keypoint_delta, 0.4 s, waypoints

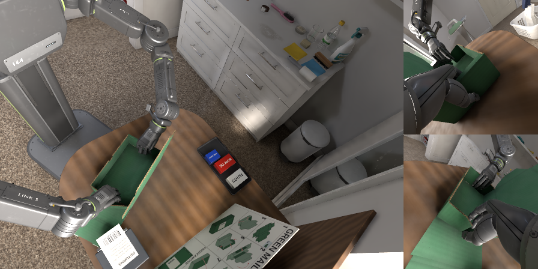R -148 842 183, 2 100 3, 57 -3 82, 19, tips 12 23 104, 18 56 106, 2 51 105, -11 52 103, -24 55 93. L -50 866 394, -7 99 -10, 56 12 82, 3, tips 14 -29 104, 20 -45 105, 4 -43 105, -11 -41 102, -22 -40 91. Base. Camera 888, 19 86 48, 98 -22 0

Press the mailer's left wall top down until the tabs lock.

R520498489494501490506500511t501495500i500505499m501510501r500508499l501508499 L500500500497500496503501503t499467483i496518491m500511493r501504498l502502499 B500500500
